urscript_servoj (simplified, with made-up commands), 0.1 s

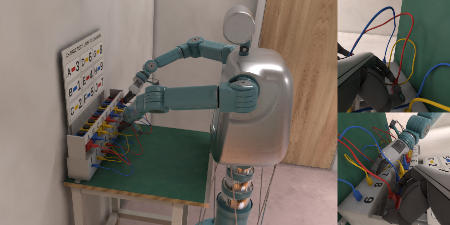R joints 94 48 -106 87 119 -24 -84, 601 -185 147, 57 5 -82, 0 100 5, 10, tips 17 29 106, 18 64 108, 6 43 74. L joints 90 2 -127 64 21 -2 30, 594 -78 51, 63 -10 -77, 11 99 -4, 4, tips 20 -33 106, 18 -59 108, 6 -45 62. Torso joints 319. Base. Camera 151 1312 847, 13 -89 -43, -98 -17 5
right: servoj([1.6351, 0.8347, -1.8572, 1.5202, 2.0745, -0.4138, -1.4627])
right: rq_move(229)
right: set_thumb([0.017, 0.029, 0.106])
right: set_index([0.018, 0.064, 0.108])
right: set_middle([0.006, 0.043, 0.074])
left: servoj([1.5675, 0.0383, -2.2099, 1.1149, 0.3714, -0.0388, 0.5197])
left: rq_move(245)
left: set_thumb([0.020, -0.033, 0.106])
left: set_index([0.018, -0.059, 0.108])
left: set_middle([0.006, -0.045, 0.062])
set_torso([0.319])
set_base([0.000, 0.000, 0.0000])

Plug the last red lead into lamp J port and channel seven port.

right: servoj([1.6316, 0.8318, -1.8539, 1.5137, 2.0781, -0.4167, -1.4675])
left: servoj([1.5682, 0.0237, -2.2276, 1.0685, 0.3806, -0.0115, 0.5259])
left: rq_move(255)
left: set_thumb([0.019, -0.051, 0.097])
left: set_index([0.022, -0.042, 0.098])
set_base([0.000, 0.000, 0.0001])
